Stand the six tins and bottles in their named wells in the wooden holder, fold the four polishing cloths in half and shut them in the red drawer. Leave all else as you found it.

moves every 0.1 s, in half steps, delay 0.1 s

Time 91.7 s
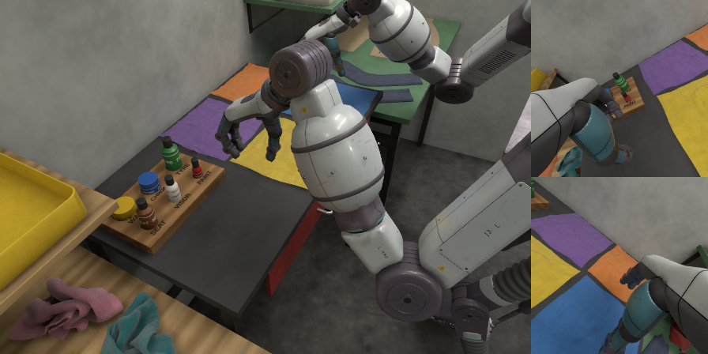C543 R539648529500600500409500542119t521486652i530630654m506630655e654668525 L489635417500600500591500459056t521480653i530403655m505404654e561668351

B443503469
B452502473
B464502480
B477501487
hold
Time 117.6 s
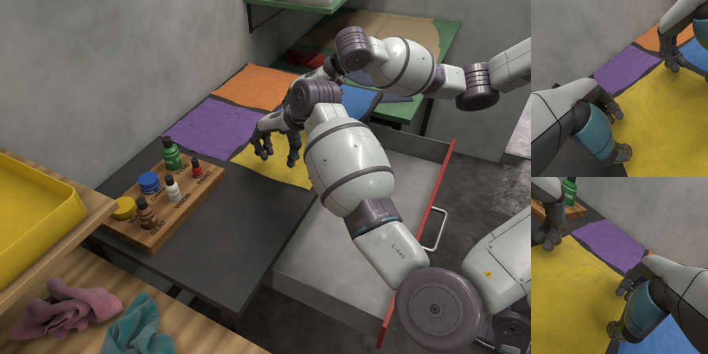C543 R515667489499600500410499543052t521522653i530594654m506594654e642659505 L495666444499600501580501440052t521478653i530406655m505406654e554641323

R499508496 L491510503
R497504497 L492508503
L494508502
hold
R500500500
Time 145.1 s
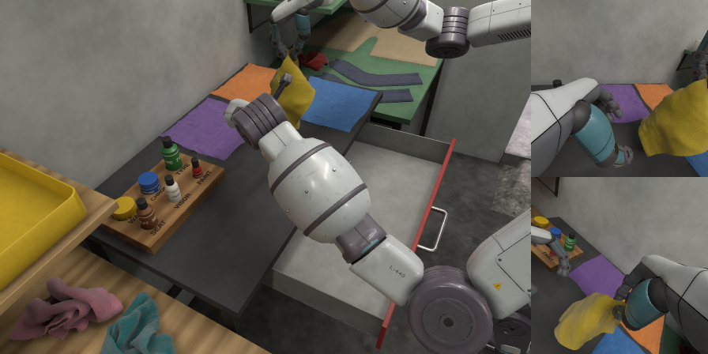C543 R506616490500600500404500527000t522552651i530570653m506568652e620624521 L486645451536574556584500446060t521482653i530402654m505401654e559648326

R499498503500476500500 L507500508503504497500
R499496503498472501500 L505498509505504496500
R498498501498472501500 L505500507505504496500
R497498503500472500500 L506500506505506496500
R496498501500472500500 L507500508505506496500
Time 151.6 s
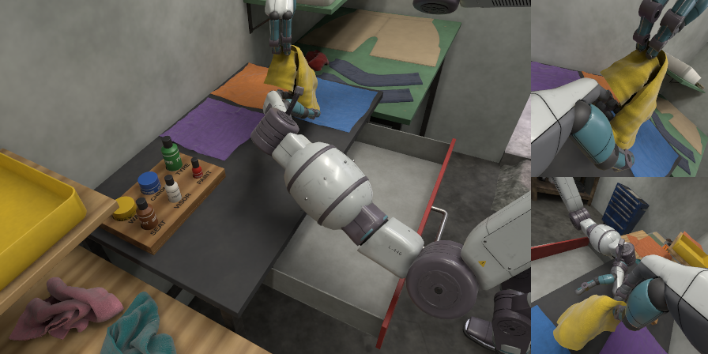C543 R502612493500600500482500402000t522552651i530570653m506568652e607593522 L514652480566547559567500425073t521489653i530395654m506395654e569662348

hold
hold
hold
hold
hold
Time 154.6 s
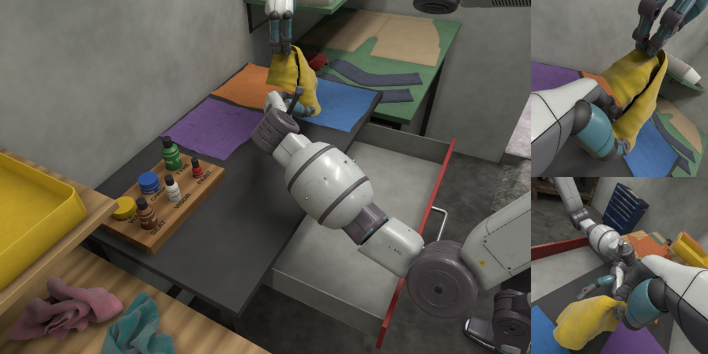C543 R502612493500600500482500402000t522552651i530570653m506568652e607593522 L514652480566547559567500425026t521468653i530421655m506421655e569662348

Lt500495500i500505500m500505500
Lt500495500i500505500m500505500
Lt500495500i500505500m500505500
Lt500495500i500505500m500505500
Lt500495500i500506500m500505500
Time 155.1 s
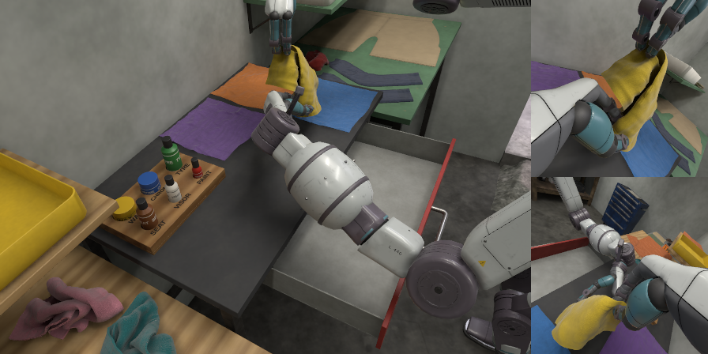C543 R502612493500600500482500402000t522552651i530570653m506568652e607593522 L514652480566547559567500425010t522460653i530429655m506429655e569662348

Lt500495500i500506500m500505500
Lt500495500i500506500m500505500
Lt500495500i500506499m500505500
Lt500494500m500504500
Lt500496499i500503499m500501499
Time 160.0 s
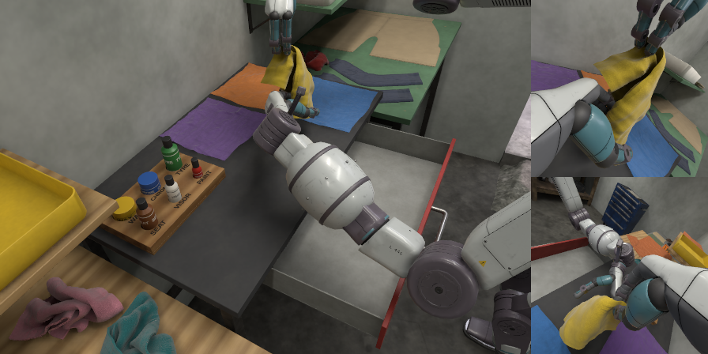C543 R502612493500600500482500402000t522552651i530570653m506568652e607593522 L515653481566547559567500425056t522480653i530404654m506404654e569662348

hold
hold
hold
L503500503t500502500i500498500m500498500
L507500508
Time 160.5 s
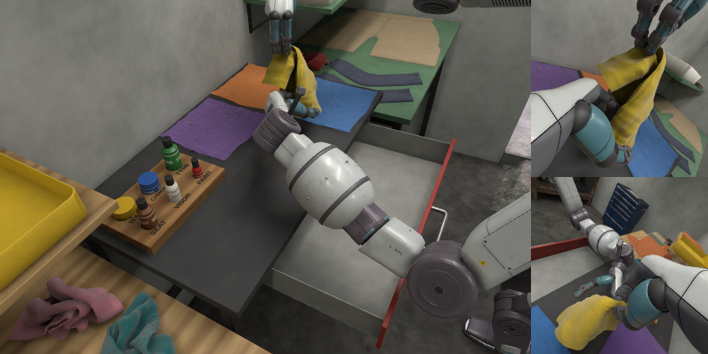C543 R502612493500600500482500402000t522552651i530570653m506568652e607593522 L515653481566547559567500425056t522481653i530404654m506403654e569662348

L512500510
L515500512
L515500512
L510500509
L504500505
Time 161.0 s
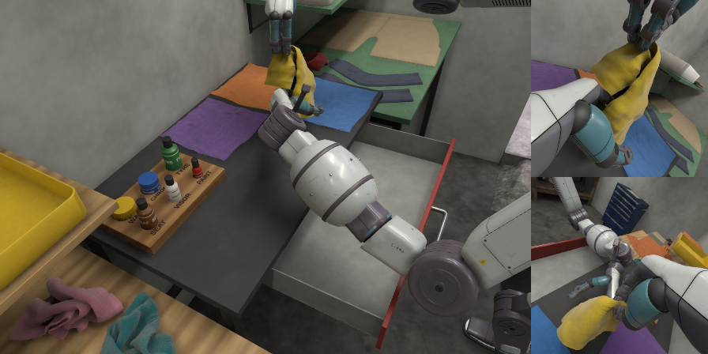C543 R503612493500600500482500402000t522552651i530570653m506568652e607593522 L518653484566547559567500425060t521482653i530402654m506402654e570663350

hold
hold
L500500500
hold
hold
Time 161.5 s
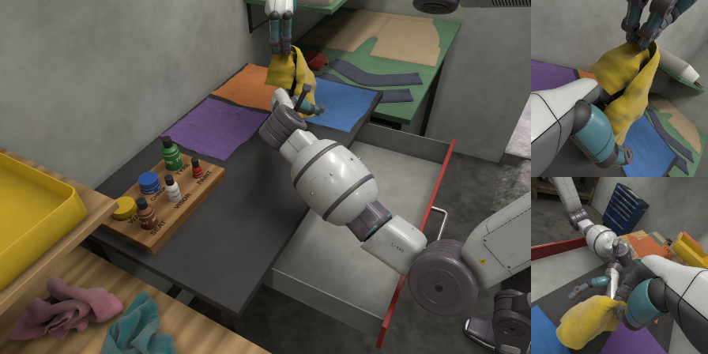C543 R502612493500600500482500402000t522552651i530570653m506568652e607593522 L519653484566547559567500425060t521482653i530402654m506402654e570663350

hold
hold
hold
hold
hold
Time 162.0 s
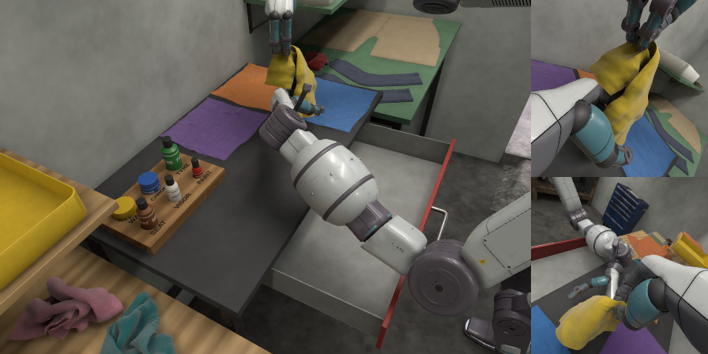C543 R502612493500600500482500402000t522552651i530570653m506568652e607593522 L519653484566547559567500425060t521482653i530402654m506402654e571663350

hold
hold
hold
hold
hold
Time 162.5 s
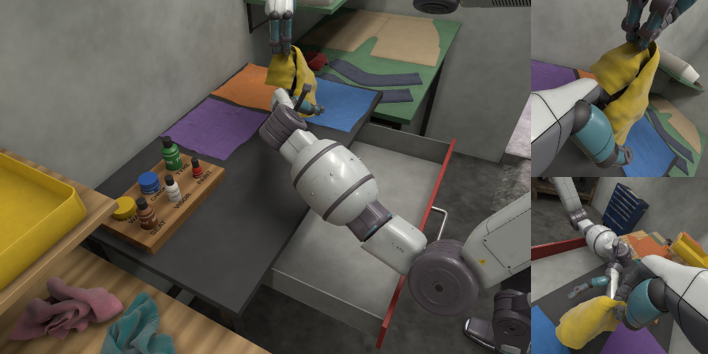C543 R502612493500600500482500402000t522552651i530570653m506568652e607593522 L519653484566547559567500425060t521482653i530402654m506402654e571663350

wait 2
Lt500496500i500503500m500503500
Lt500494500i500505500m500505500
Lm500505500
Lt500496500i500505500m500505500
Lt500497500i500505500m500505500
Lt500497500i500505500m500505500
Lt500497500i500504500m500505500
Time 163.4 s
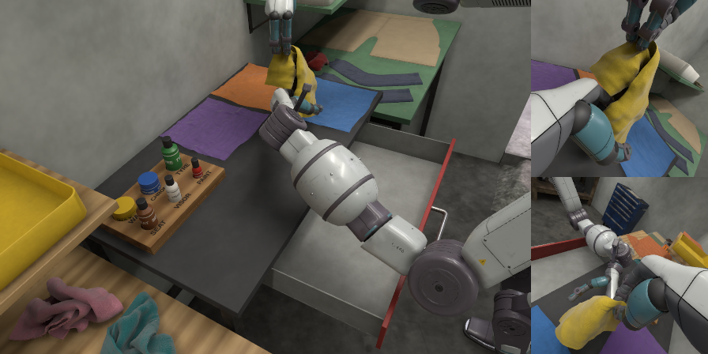C543 R502612493500600500482500402000t522552651i530570653m506568652e607593522 L519653484566547559567500425045t522475653i530410654m506410654e571663350

Lt500496500i500504500m500505500
Li500504500m500505500
Lt500496500i500504500m500505500
Lt500496500i500504500m500505500
Lt499496500i500504500m500505500
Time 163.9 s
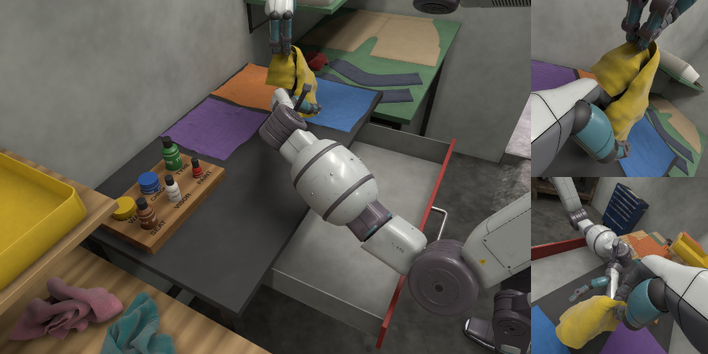C543 R502612493500600500482500402000t522552651i530570653m506568652e607593522 L519653484566547559567500425033t522470653i530417654m506418654e571663350

Lt499496500i500504500m500505500
Lt500496500i500505500m500505500
Lt500496500i500505500m500505500
Lt500496500i500505500m500505500
Lt500496500i500505500m500505500
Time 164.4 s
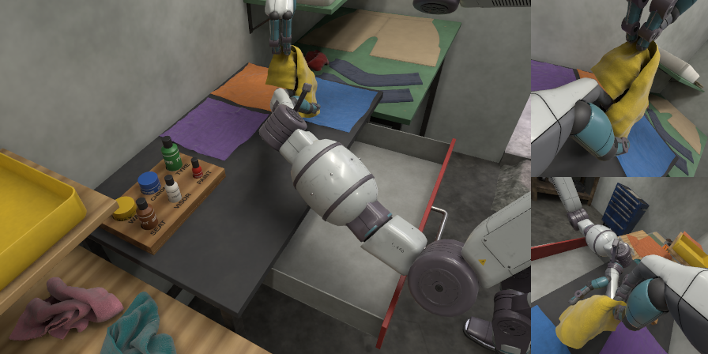C543 R502612493500600500482500402000t522552651i530570653m506568652e607593522 L519653484566547559567500425019t521464653i530424655m506426654e571663350

Lt500495500i500505500m500505500
Lt500495500i500505500m500505500
Lt500495500i500505500m500505500
Lt500495500i500505500m500505500
Lt500495500i500506500m500505500
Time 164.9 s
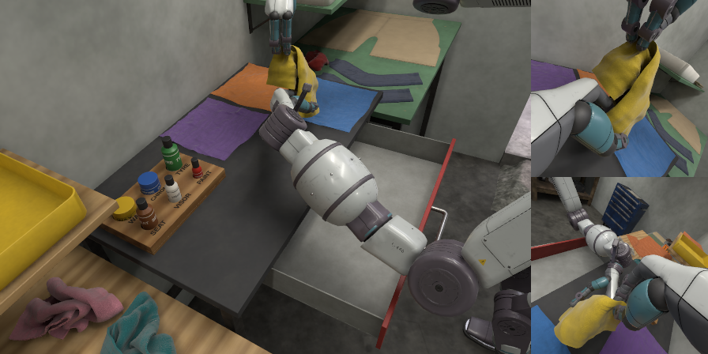C543 R502612493500600500482500402000t522552651i530570653m506568652e607593522 L519653484566547559567500425006t522458653i530431655m506433655e571663350

Lt500495500i500506500m500505500
Lt500495500i500506499
Lt500494500
Lt500495498i500505498m500502499
Lt501485495i499512496m501505497
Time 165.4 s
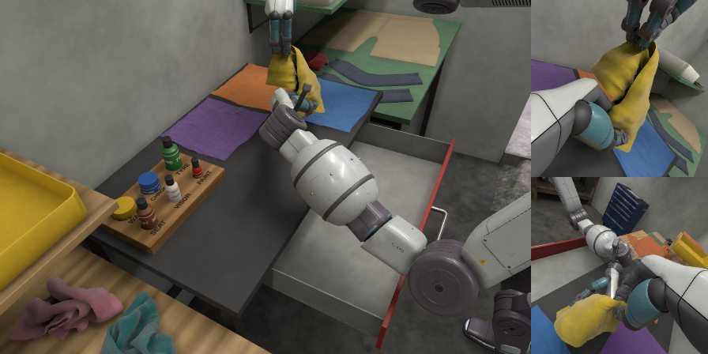C543 R502612493500600500482500402000t522552651i530570653m506568652e607593522 L519653484566547559567500425000t522454654i530435656m506438655e570663350

Lt502477491i498518493m501508496
Lt503473490i498520492m501509496
hold
hold
hold
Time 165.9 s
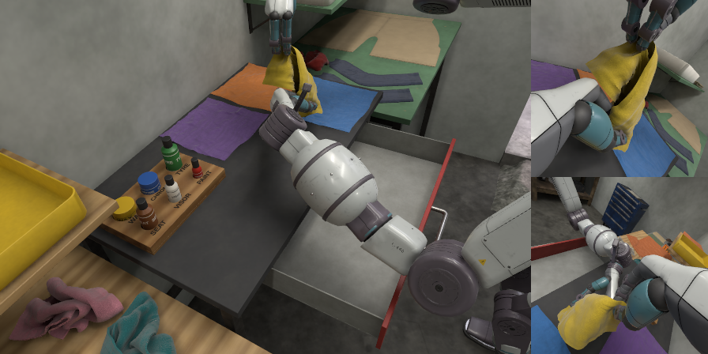C543 R502612493500600500482500402000t522552651i530570653m506568652e607593522 L519653484566547559567500425000t519455654i526436655m506441654e570663350

hold
hold
hold
hold
hold
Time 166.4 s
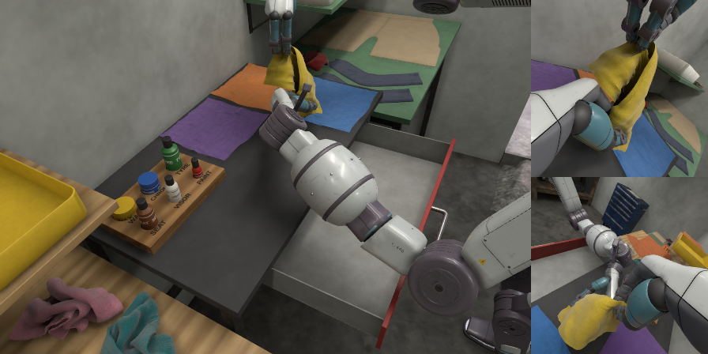C543 R502612493500600500482500402000t522552651i530570653m506568652e607593522 L519653484566547559567500425000t520455654i526436655m506441654e570663350

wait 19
R500498500500502500500 L500500500498500501500
L499500498
R501500502500504500500 L499498496499500503500
R501500502500506500500 L498500494497500503500
R501500502500506500500 L496498495
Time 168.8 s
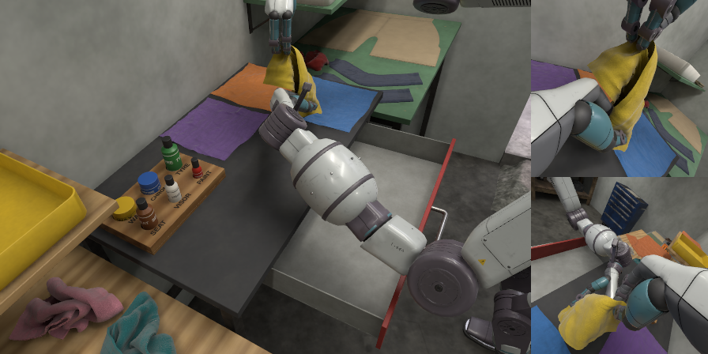C543 R502612493500600500480500402000t522552651i530570653m506568652e607593523 L518653483566548558567500425000t520455654i526436655m506441654e570663349

R501500502500508500500 L495498493497500503500
R501500504500510500500 L495498491495498504500
R503500503500512500500 L494496489494498506500
R504500505500514500500 L494494489494500506500
R504502505500516500500 L493496488492500507500
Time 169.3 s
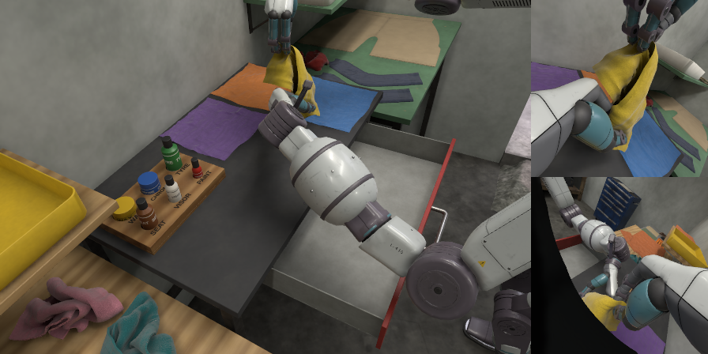C543 R503612494500600500473500404000t522552651i530570653m506568652e609595524 L517653481563552557567499426000t520455654i526436655m506441654e569662347

R502500506500518500500 L490496484492498507500
R504502505500520500500 L489494483490498508500
R504502505500522500500 L489492481491498510500
R506504504498524501500 L489490481489498510500
R506504504498526501500 L487492481489498510500
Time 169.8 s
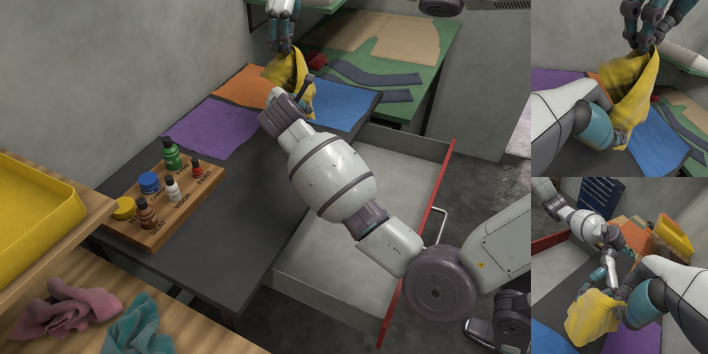C543 R504612495501600501455501411000t522552651i530570653m506568652e615599529 L514651477558562553569498427000t520455654i526436655m506441654e565658343

R506506506500526500500 L487490481489498510500
R504506505500526500500 L487492481489498510500
R504508505500526500500 L486492479487498511500
R506508504500526500500e526510520 L487492481487498511500
R505506502501524502500 L485488482490498512500
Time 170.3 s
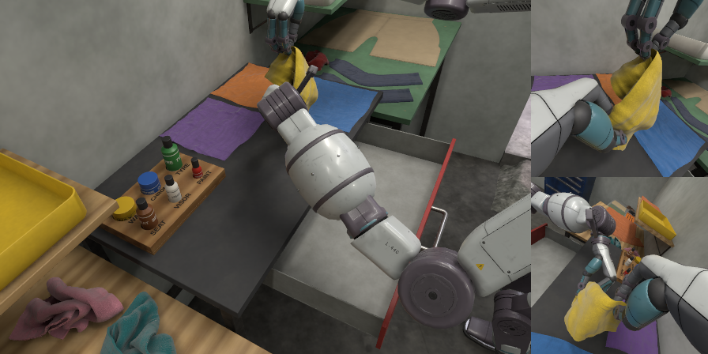C543 R505614497501600500437500422000t522552650i530570653m506568652e620602532 L511650472552571548570497429000t520455654i526436655m506441654e561654339

R506508504501524502500 L486488484490498512500
R505510502500526500500 L488490483489498510500
R505512502498526501500 L488492483487498511500
R507512502500526500500 L486490484487498511500
R505512502500526500500 L486488486489498510500
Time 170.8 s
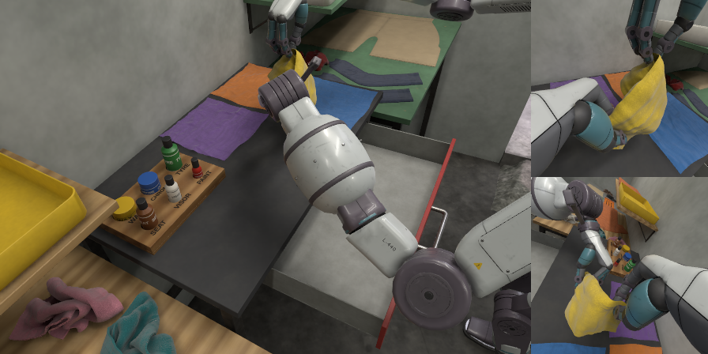C543 R506617497500600500420500440000t521552650i530570653m506568652e627606537 L506648467542581540572497431000t520455654i526436655m506441654e556648336

R504512501500526500500 L488490485489498510500
R506516500500526500500 L486492484489498510500
R506514500501526502500 L486490486487498511500
R504516501501526502500 L487490488487498511500
R504516501500524500500 L487490488490498512500
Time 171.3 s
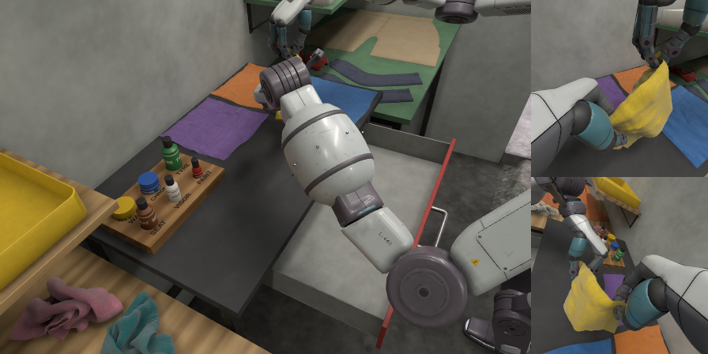C543 R508619498500600500409500459000t521552650i530570653m506568652e630608539 L503646463534588533573497432000t520455654i526436655m506441654e553644335

R506518498500524500500 L487490488490498512500
R506518498500526500500 L487492488489498510500
R505518496500526500500 L487492488487498511500
R504518499500526500500 L485492488487498511500
R505520496502526499500e507508502 L488490491489498510500
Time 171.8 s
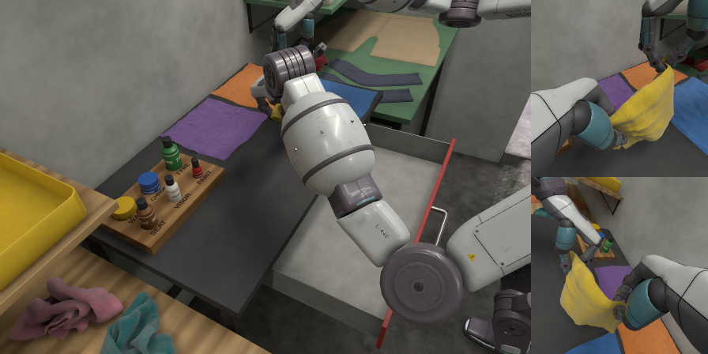C543 R509624497500600500402500481000t521552650i530570653m506568652e633612539 L499644459524594524575498434000t520455654i526437655m506441654e550640334

R505522496502526499500e506508500 L488492491489498510500
R504520494500526500500e503510497 L488490491489498510500
R504520494500526500500 L488490491487498511500
R504522494500524500500 L488492491487498511500
R504522494500524500500 L487490494489498510500
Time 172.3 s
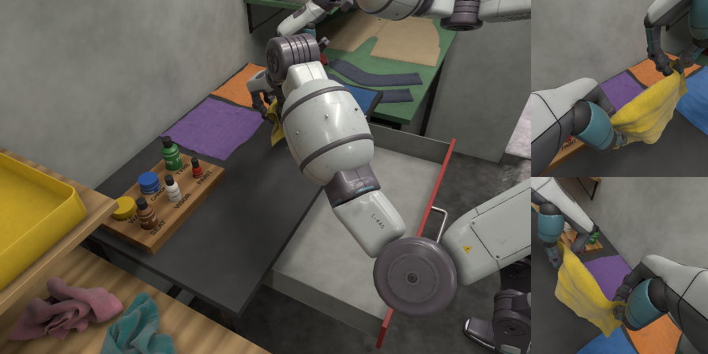C543 R510630496500600500400500506000t521552650i530570653m506568652e634616538 L495641456514598513576498436000t520455654i526437655m506441654e546635335

R502522495500522500500 L489492493491498510500
R504520492502522499500 L490494495491498510500
R502516493502520499500 L492494495491498510500
R502514493500518500500 L492494496492498507500
R502514495500514500500 L495496498494498506500
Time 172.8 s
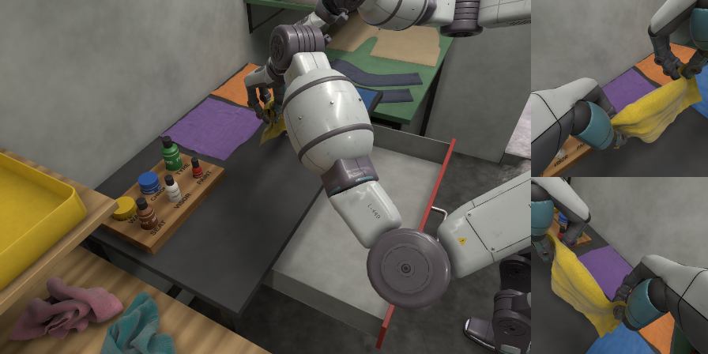C543 R511634495500600500403500524000t521552650i530569653m506568652e634619536 L492639454506600506578499437000t520455654i526437655m506441654e544632336

R501514496502512499500 L496496499494498506500
R501510496502510499500 L496496499
R501508496500508500500 L496496499495500504500
R501506497500508500500
R502506499500506500500 L497498499497500503500
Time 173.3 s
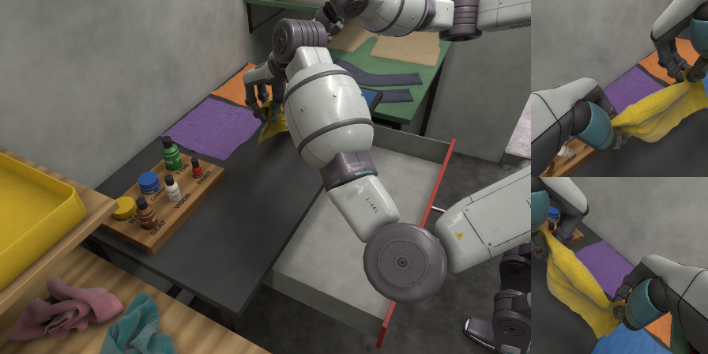C543 R511637493500600500406500535000t521552650i530569653m506568652e633621534 L490638454501600501578500438000t520455654i526437655m506441654e543630337

R501504497500504500500
hold
R499502498500502500500
hold
hold
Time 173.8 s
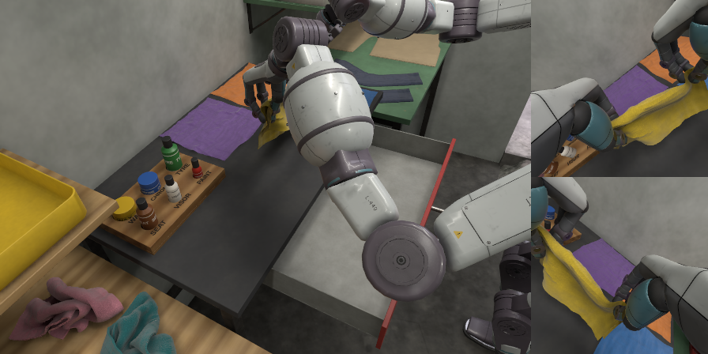C543 R511638493500600500407500538000t521552650i530569653m506568652e633622534 L490638453500600500578500438000t520455654i526437655m506441654e543630337

hold
hold
hold
R501500497 L501500497
R502500495 L502500495
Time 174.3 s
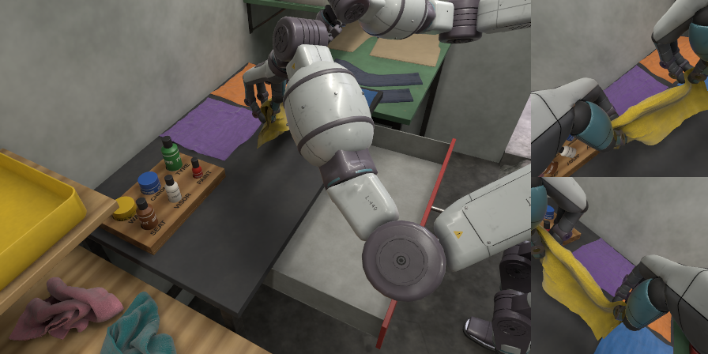C543 R511638493500600500407500538000t521552650i530569653m506568652e633622534 L490638453500600500578500438000t520455654i526437655m506441654e543630337

R505500492 L505502492
R507498491 L507502489
R509500488 L508502487
R512500485 L509500484
R514502480 L514502480
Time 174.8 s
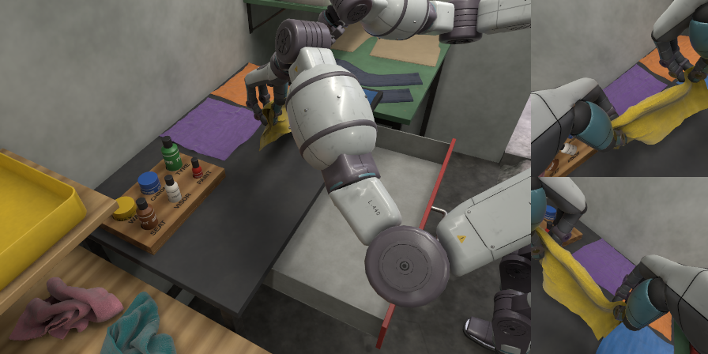C543 R513638491500600500407500538000t521552650i530569653m506568652e633623533 L492639451500600500578500438000t520455654i526437655m506441654e544631334

R516500475e501500502 L517504477
R519500470 L519506470
R522498467 L521504465e509496461
R527498463 L524504461
R529500458 L525506457
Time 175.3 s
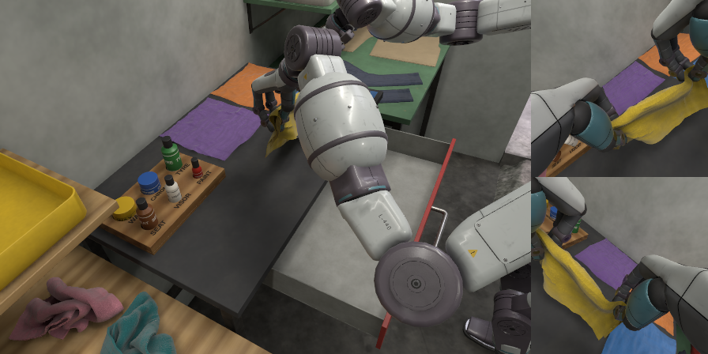C543 R518638484500600500407500538000t521552650i530569653m506568652e633624533 L496639443500600500578500438000t520455654i526437655m506441654e547631324

R531502455 L529508456
R530500453 L530506453
R532500452 L531506451
R533500450 L532508448
R533500450e492506490 L532506448
